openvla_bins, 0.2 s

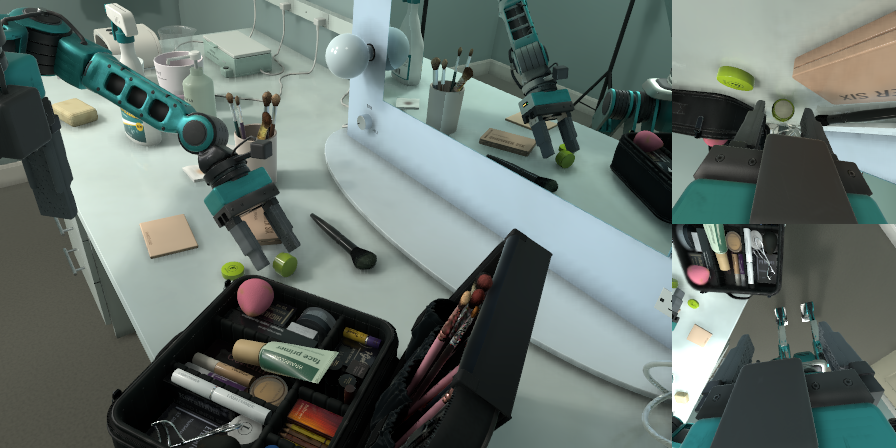R -234 12 394, -3 82 57, -20 55 -81, 94. L -91 42 824, 53 85 -2, 67 -40 62, 53. Camera 537, 3 -82 -57

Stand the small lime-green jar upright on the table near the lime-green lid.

128 128 128 128 128 128 255 131 135 129 128 128 128 143
